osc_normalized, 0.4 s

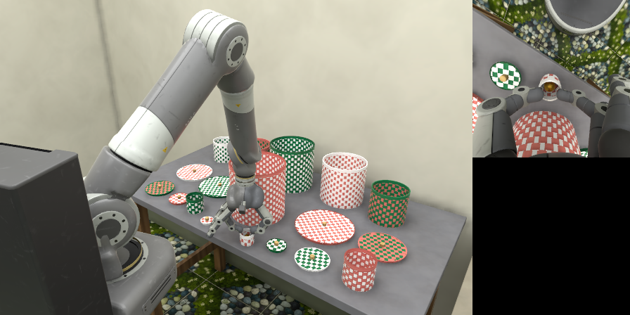R 511 -115 41, 0 0 -100, -21 98 0, 21, tips 0 -25 158, 30 110 168, 0 19 160, -30 110 168. Base. Camera -372 -455 718, 84 35 -41, 37 -93 -3

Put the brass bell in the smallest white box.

[0.000, 0.000, 0.062, 0.000, 0.000, 0.000, 0.38, 0.000, -0.088, 0.012, 0.000, 0.047, -0.035, 0.000, 0.109, 0.011, 0.000, 0.047, -0.035, 0.000, 0.000, 0.000]
